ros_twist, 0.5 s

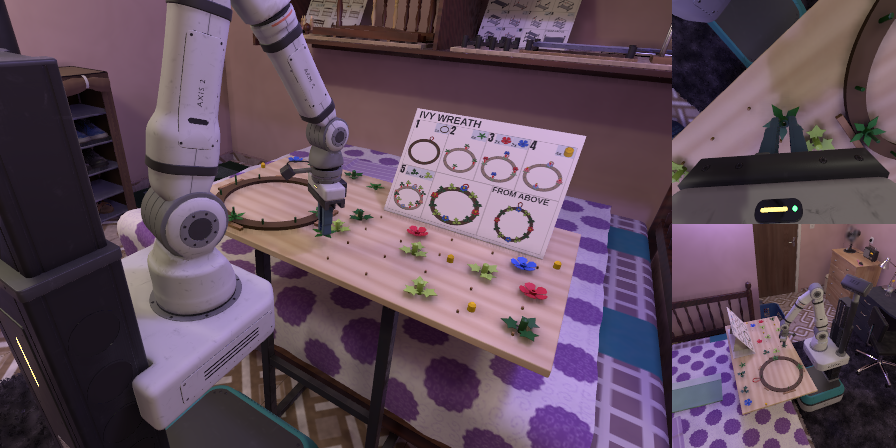R 362 -85 67, 0 0 -100, 57 82 0, 13. Base. Camera -304 -523 506, 75 46 -47, 54 -84 4

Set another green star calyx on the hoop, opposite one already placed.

twist: {linear: {x: 0.040, y: 0.136, z: 0.059}, angular: {x: 0.01, y: 0.00, z: 0.18}}
gripper: {position: 0.007}
cmd_vel: {linear: {x: 0.000, y: 0.000}, angular: {z: 0.000}}
